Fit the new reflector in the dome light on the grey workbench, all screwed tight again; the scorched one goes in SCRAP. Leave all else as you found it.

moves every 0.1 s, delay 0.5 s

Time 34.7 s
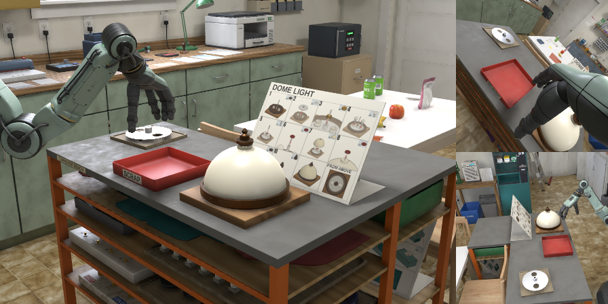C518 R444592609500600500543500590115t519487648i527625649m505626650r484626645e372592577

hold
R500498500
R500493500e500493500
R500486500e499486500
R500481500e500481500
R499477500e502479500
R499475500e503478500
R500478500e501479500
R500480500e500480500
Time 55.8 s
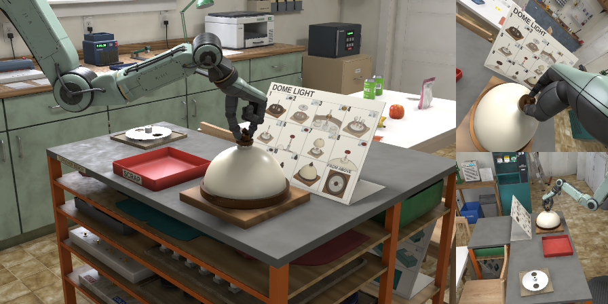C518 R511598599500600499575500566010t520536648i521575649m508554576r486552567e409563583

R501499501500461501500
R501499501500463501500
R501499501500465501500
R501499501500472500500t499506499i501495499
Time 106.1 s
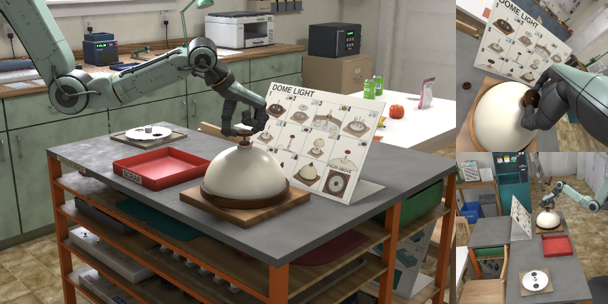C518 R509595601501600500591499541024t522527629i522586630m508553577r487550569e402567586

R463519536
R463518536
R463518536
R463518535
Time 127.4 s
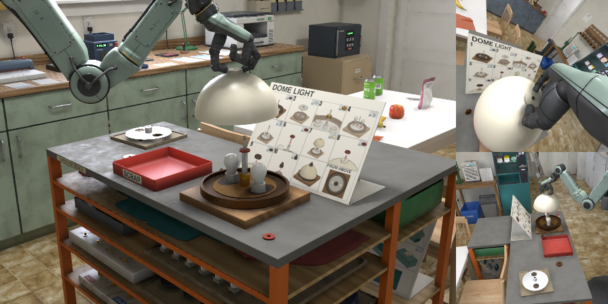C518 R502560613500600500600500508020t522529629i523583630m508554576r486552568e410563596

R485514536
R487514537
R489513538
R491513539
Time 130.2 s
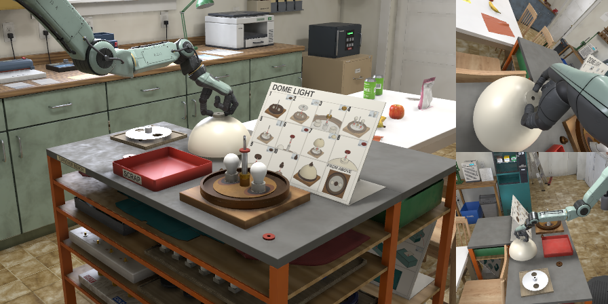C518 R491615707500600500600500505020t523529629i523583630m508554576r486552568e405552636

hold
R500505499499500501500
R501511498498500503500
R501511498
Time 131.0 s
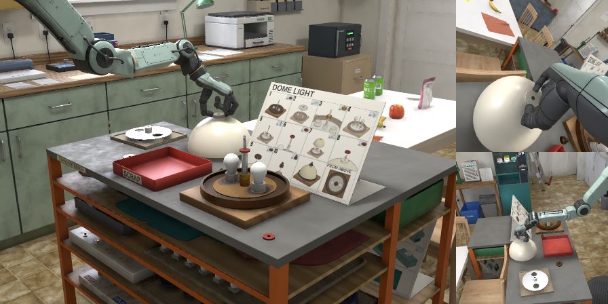C518 R491618706497600498600503505020t523529629i523583630m508554576r486552568e406550637

R500498500
Rt500499500i500501499
Rt500497499i499503499
Rt499492502i499507501m500499504r500498503
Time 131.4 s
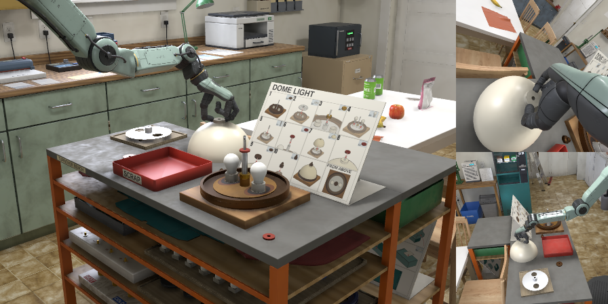C518 R491620706497600498600503505022t523528630i523584631m508554576r486552568e407550637

Rt498492504i498507504m500499508r500497507
Rt498495504m500498509r500497508
Rt499499502m500500507r500498508
Rm500500506
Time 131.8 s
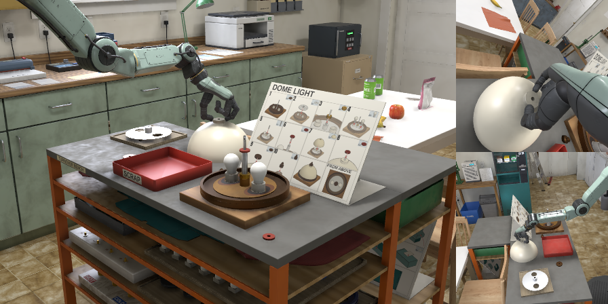C518 R491619706497600498600503505023t523527629i523585631m508554576r486552568e407550637

Rr500500503
Rr500500502
hold
R500498499t500502497i500498497
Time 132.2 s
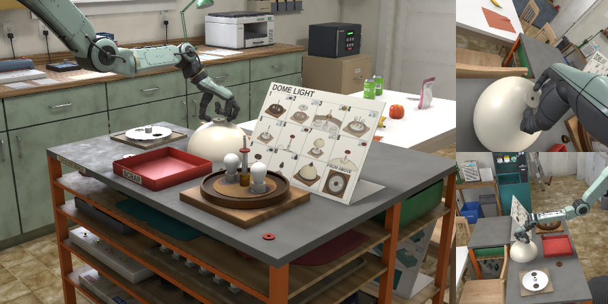C518 R491619706497600498600503505034t521519633i521593634m508552585r486549576e407550637

R500486499t501505496i501495496
R501472496t501505496
R502466486i501496499
R504467474501500500500
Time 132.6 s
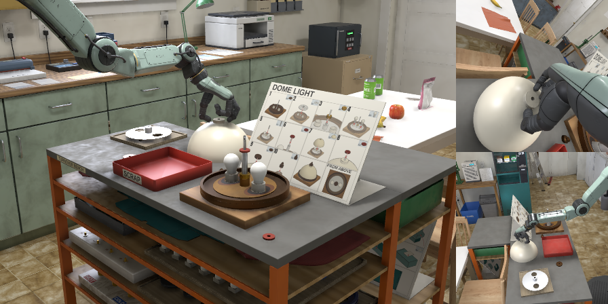C518 R491619706497600498600503505033t521520633i521593634m508552589r486548580e407550637

R507477462502500500500t500501500i500498500
R508489452502499501500t500500501
R509496448502499501500t500501500
R509498448502500500500
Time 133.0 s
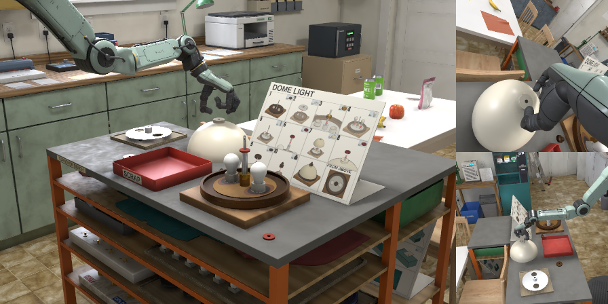C518 R492607702497600499600503505026t522525629i522587631m508552589r486548580e406552635

R509499450502500500500
R509499449502500500500
R509498449502500500500
R509498449502500500500
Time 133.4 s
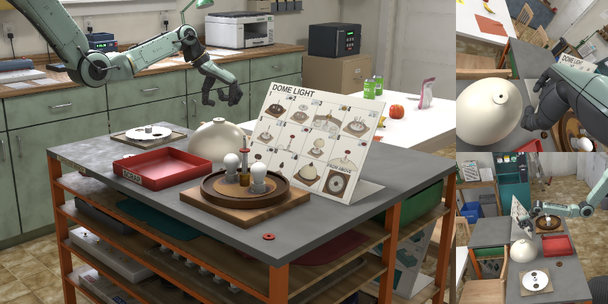C518 R496602682497600503600502506024t522526629i522586631m508552589r486548580e403560622

R509499449502500500500
R509499450502500500500
R509498450502500499500
R508498450502500499500
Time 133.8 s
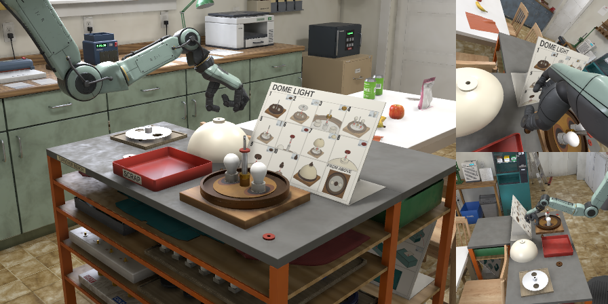C518 R500601659498600507600502507024t522526629i522586631m508552589r486548580e399565609

R509498450502500500500
R509499449502500500500
R509499449502500500500
R509498450502500500500
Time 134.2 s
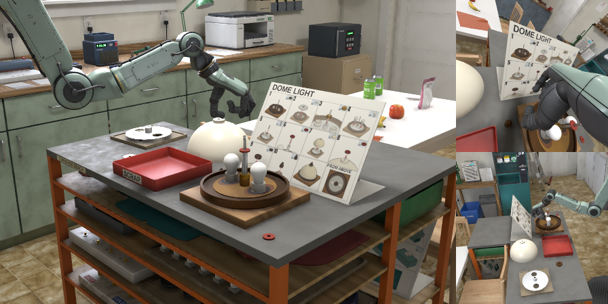C518 R504600636499599511600501507024t522526629i522586631m508552589r486548580e397568599

R509497450502500500500
R508499452502500500500
R506506465
R504512479500500500500
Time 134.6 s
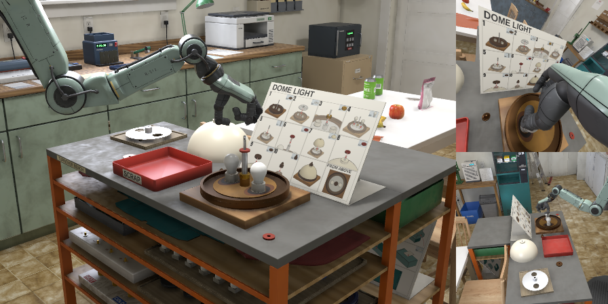C518 R508600614499599514600500507024t522526629i522586631m508552589r486548580e397569592

R502509491
R500503498500500499500
hold
hold
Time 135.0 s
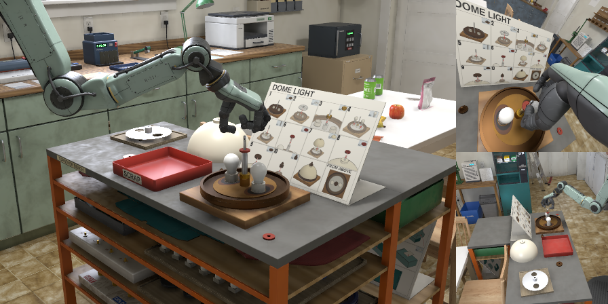C518 R511601596498598517600500508024t522526629i522586631m508552589r486548580e400568585

hold
hold
hold
R500508508
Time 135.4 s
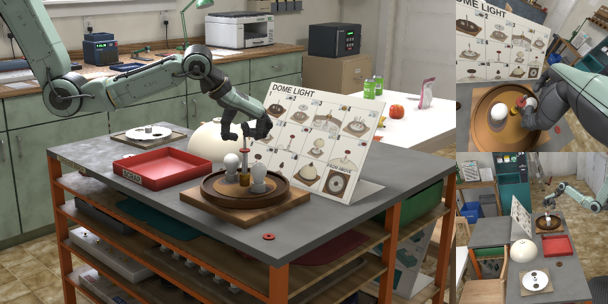C518 R511603594499598518600500508024t522526629i522586631m508552589r486548580e399568584

R499517514
R499521513
R499518508
R499511503
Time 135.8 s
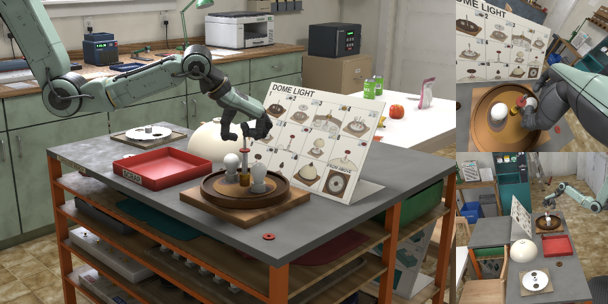C518 R512603595499598517600499508024t522526629i522586631m508552589r486548580e399568584

hold
hold
R500500500t500502500i500498500
Rt500505500i501494500
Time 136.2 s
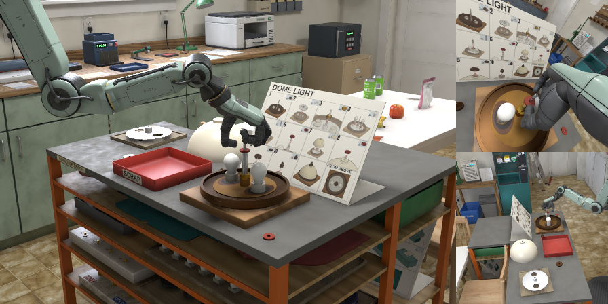C518 R511611600499598517600500508024t522526629i522586631m508552589r486548580e397569586

Rt500508500i501491500
Rt500511500i501490500
Ri501495500
Rt500506500i501495500
Rt500497498i501495497r500500499
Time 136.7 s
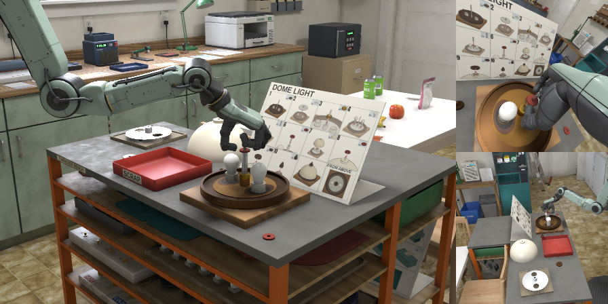C518 R511612600499598517600500508021t522528629i522584631m508552589r486548580e397569586

Rt500501496i501491495m500500497r500500497
Rt501505495i502488493m500500496r500500496
Rt501507497i502490495
Rt500510496i502488495m500500496r500500496
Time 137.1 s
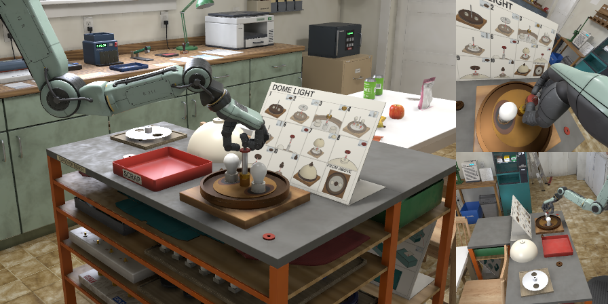C518 R511611600499598517600499508011t522535630i523578632m508552589r486548580e397569586

Rm500500496
Rm500500496r500500497
R500498500t499509496m500500496r500501497
R500484500
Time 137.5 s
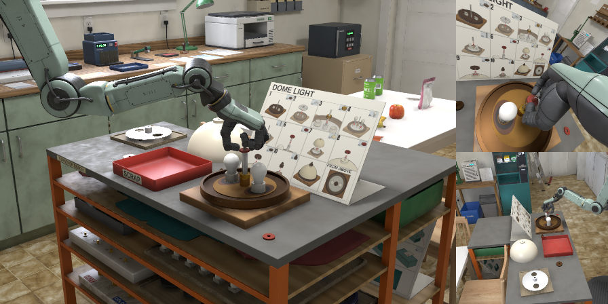C518 R511612600499598517600500508012t524533629i524576630m508552586r486548577e397569586

R500468501m500500496r500501497
R499455502t500510496i503487495r500501497
R496450505
R491455517500500501500i502487494m500502498r500501498
